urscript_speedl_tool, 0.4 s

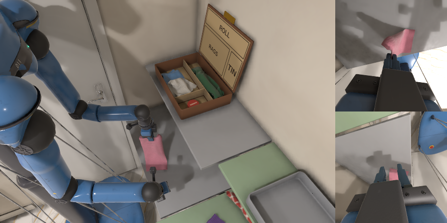R -82 1074 437, 14 90 40, -93 26 -26, 35. L -144 1024 702, 7 100 3, -9 4 -99, 4. Base. Camera 1196, -4 75 65, 100 5 0

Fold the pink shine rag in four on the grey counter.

speedl(in_tool([0.000, 0.000, 0.000, 0.00, 0.00, 0.00]), a=5) # right
rq_move(161) # right
speedl(in_tool([0.001, -0.037, -0.067, 0.06, 0.06, 0.58]), a=5) # left
rq_move(255) # left
set_base([0.000, 0.000, 0.000])
